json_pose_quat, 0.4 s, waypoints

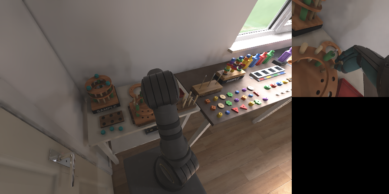R 535 -62 137, 4 0 -100, 100 0 4, 3, tips 13 30 104, 20 45 105, 5 46 105. Base. Camera 12 132 744, 61 -22 -76, -34 -94 0
{"arm": {"position": [0.535, -0.062, 0.137], "rotation": [0.014, 0.707, 0.707, 0.016], "gripper": 0.003, "thumb": [0.013, 0.030, 0.104], "index": [0.020, 0.045, 0.105], "middle": [0.005, 0.046, 0.105]}, "base": [0.000, 0.000, 0.000]}

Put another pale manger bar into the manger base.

{"arm": {"position": [0.535, -0.062, 0.125], "rotation": [0.015, 0.708, 0.706, 0.015], "gripper": 0.000, "thumb": [0.013, 0.040, 0.101], "index": [0.019, 0.042, 0.104], "middle": [0.005, 0.041, 0.103]}}
